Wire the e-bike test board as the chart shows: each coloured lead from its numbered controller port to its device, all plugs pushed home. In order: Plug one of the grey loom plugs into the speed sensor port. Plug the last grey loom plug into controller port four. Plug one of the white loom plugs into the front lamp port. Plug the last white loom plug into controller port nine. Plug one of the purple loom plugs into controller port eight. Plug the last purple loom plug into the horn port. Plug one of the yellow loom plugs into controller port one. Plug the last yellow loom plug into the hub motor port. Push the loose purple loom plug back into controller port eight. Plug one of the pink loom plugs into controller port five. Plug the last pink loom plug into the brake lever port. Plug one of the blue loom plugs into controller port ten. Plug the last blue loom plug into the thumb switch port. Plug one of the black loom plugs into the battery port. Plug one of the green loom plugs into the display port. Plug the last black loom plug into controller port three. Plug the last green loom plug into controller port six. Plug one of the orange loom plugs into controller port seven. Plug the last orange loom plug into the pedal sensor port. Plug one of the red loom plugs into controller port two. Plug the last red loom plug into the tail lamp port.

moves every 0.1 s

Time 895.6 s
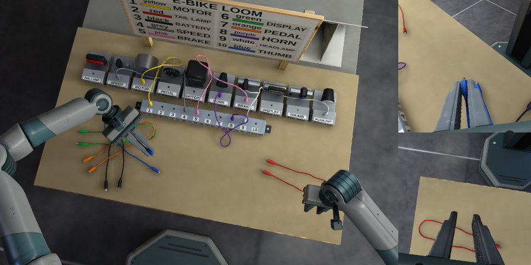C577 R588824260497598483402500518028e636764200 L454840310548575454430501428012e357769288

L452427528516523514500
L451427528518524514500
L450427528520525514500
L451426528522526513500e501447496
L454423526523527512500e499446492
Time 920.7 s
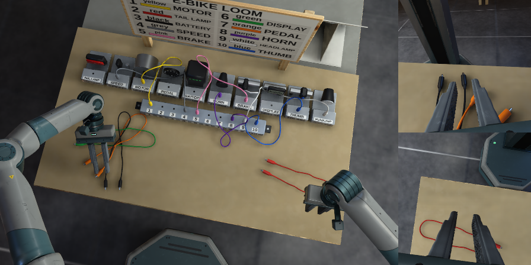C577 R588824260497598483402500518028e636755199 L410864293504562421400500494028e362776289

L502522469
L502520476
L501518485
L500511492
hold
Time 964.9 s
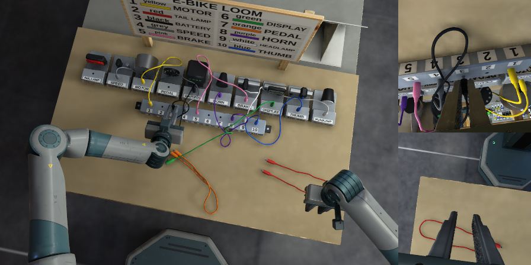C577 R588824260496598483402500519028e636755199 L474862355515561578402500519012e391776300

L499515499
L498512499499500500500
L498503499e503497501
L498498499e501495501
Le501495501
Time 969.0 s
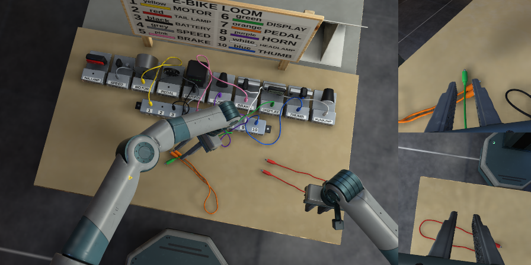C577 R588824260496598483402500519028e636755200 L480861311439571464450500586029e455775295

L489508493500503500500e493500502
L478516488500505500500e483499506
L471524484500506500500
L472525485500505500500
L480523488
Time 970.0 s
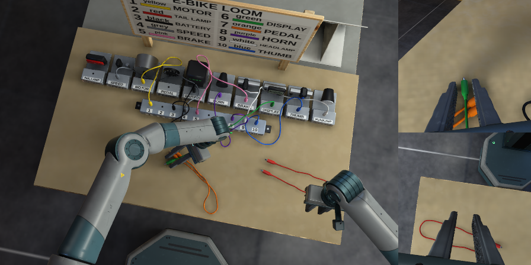C577 R589824260496598483402499519028e636755200 L470872305436570470456499590017e447778297

hold
L499500500
hold
hold
hold
L502485503502499497500
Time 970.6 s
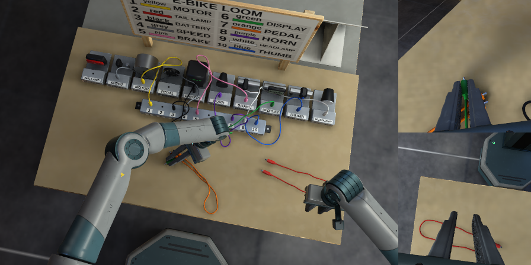C577 R589824260496598483402500519028e636755200 L470872305436570469456500590012e447778297

L506469508504497493500
L511454515508493485500e469453517
L516449519512489478500e453444518
Re499500502 L521453524516487472500e444445516
L525459528518485470500e440453511
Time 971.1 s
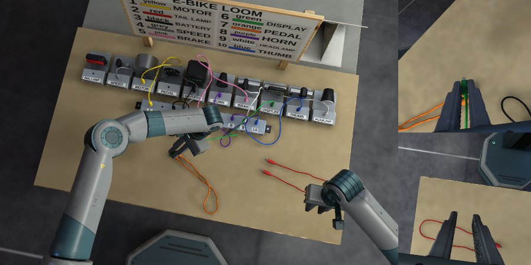C577 R589824260496598483402499519028e636755200 L475857311455585474448498585012e433761303

L528468531520485469500e444464507
L529474533522485470500
L530481533523485471500
L530484533525485472500
L531486534526485472500
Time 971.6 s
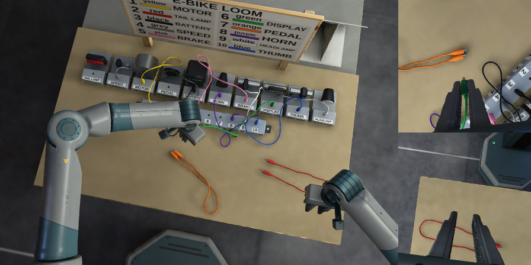C577 R589824260496598483402499519028e636755199 L486847325496600499431498572012e412749304

L531487535527485473500
L532488536528485474500
L533491538529486476500
L535501539530486478500
L534513539529487480500
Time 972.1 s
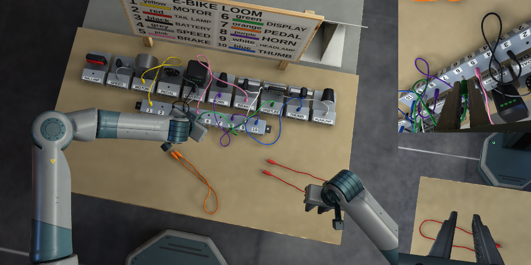C577 R588824260496598483402499519028e636755199 L499844340525589539417499555012e405751304

L527529529522490485500e514553500
Re500502503 L516539519e515549499
L506540509
L501535503
L499521500
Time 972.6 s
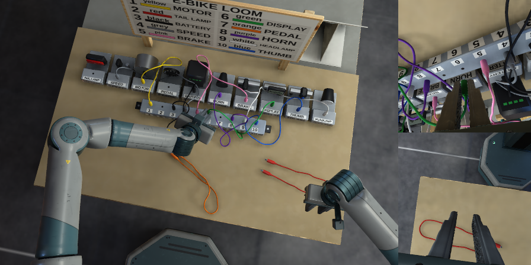C577 R589824260496598483402500519028e636755199 L507857349531576557412500548012e409768304

L499510499501500500500
hold
hold
hold
hold
L499501500
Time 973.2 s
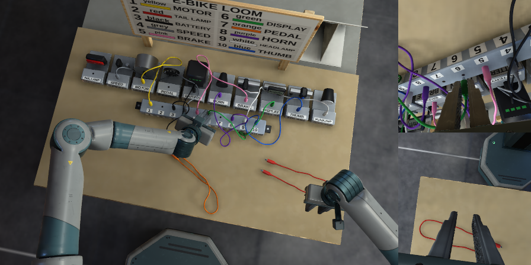C577 R589824260496598483402500519028e636755199 L507860349531576558412500548012e409771304

L499503500
L499506500
L499509500
L499513499
L498516499
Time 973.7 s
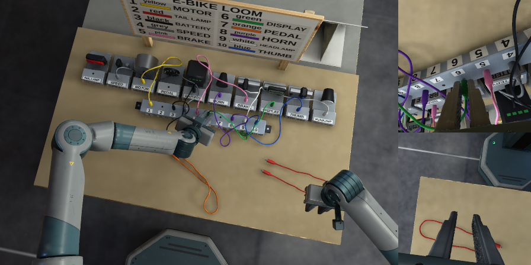C577 R588824260496598483402500519028e636755199 L507862349531575558412500548012e410773303

L498515499
L498512499e504506499
L498503499e503499500
L498499499e503494501
L498497499
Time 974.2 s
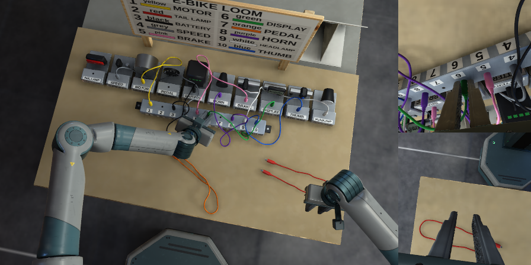C577 R589824260496598483402499519028e636755200 L507864349532575558412500548012e410774303

hold
hold
hold
L498497499500500500516
hold
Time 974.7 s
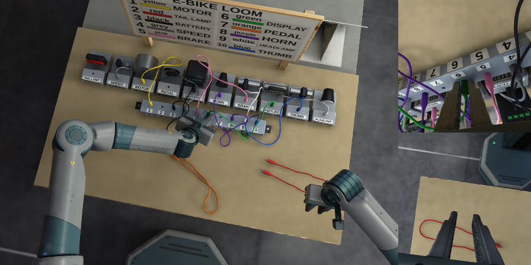C577 R589824260496598483402500519028e636755199 L507864349531576557412500548013e410773303

hold
L499499499
R491502503499494500500 L497492494
R477505509498483500500 L492479486
R464508515496472499500 L484462475500499500500e481476502
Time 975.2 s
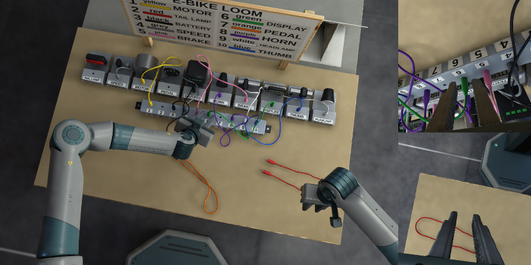C577 R585825262498598481400500509028e635755203 L506860346531576557412500548028e409772304

R457509518495465499500 L475450468498499501500e475462502
R456510518494462499500 L466443463495498502500e470452501
R458510516494460499500 L456442462491497504500e466446498
R461509515495460498500 L447445463488495506500e461445493
R463508515495460498500 L439450466486494508500e456447490
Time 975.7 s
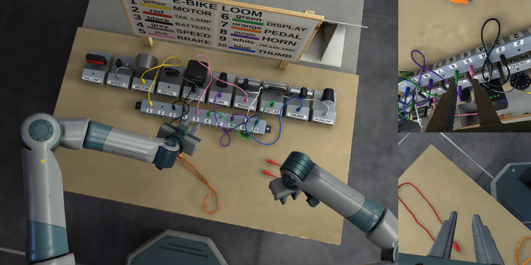C577 R569829269512596476410500457028e625756227 L490838333526582552410500544028e396753303

R464509514495460497500 L431458468484494508500e451451484
R465507515496460497500 L425463470482493508500
R465508514496460496500 L421471471480493508500
R466507514497460496500 L418478471479493509500
R467507513497460495500e460485543 L417485470479493508500e442482471
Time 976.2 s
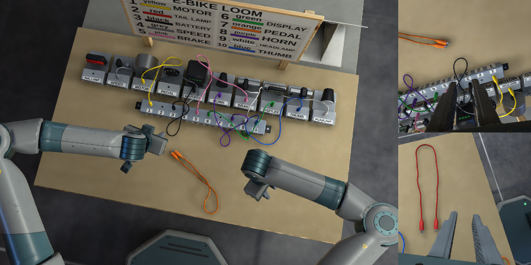C577 R555833275529594482447500415028e611758247 L460826321512594532407500536028e373737295

R469507513498460495500 L417491470479492508500
R470507513499460494500e459478537 L416495469479492508500
R470507512499461494500e458480534 L416498469479492507500
R470507512500461494500e459484531 L417499469479493506500
R471506512500461495500 L417499470480493506500
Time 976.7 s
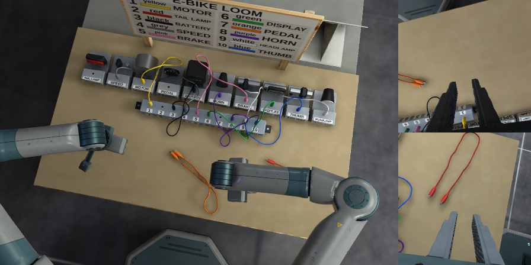C577 R542836280543590500500500400028e594751262 L426824309502600505403500526028e350736281

R471507512501460495500 L418499470481494505500
R472507512501460495500 L420499471483494505500
R471508511502460495500 L427499473486495504500
R471507512503460495500 L437499476490496503500
R471507512503460495500 L453499482493498502500e475508471
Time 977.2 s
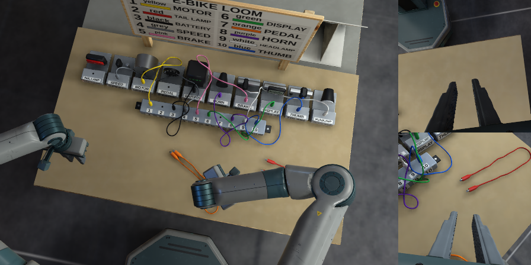C577 R530839286542587527554500416028e582750269 L397824299498599485402501519028e330741263

R471507512504460496500 L472499489
R471507512504460496500
R471508512505460497500e493504504
R471508512505460498500e499505500
R470508512505460498500e502502499
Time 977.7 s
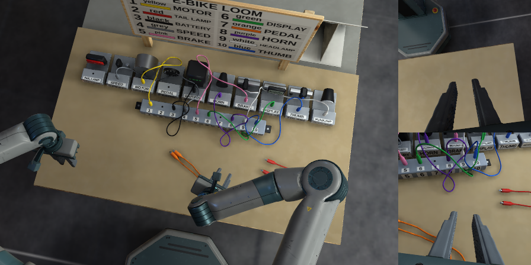C577 R520842290527583549588500452028e577751272 L392824297497598483402500519028e327741259

R469507512506460499500
R468506513506460499500
R467508513506460500500
R467509514506460501500e521505489
R466510515506460501500e528512486
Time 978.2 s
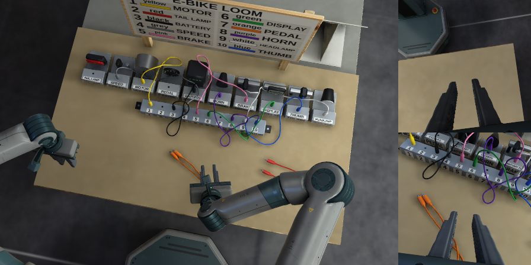C577 R506846296496578562600500506028e580750271 L392824297497598483402500519028e327742259

R465511515506460502500e532518483
R464514516506459503500e526515485
R464518517506459504500e517512489
R466523517505462504500e509510495
R472531515504468503500e503518498
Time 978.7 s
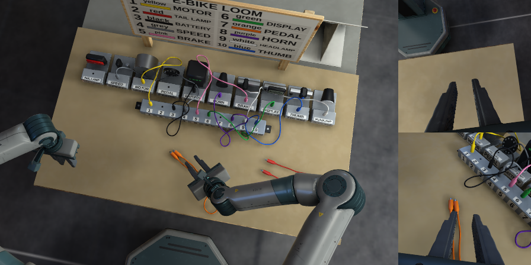C577 R490854304457573554578500562028e588756266 L392824297497598483402500519028e327742259

R481529511502477503500e500518500
R490520506501487502500e500514500
R497509502
hold
hold
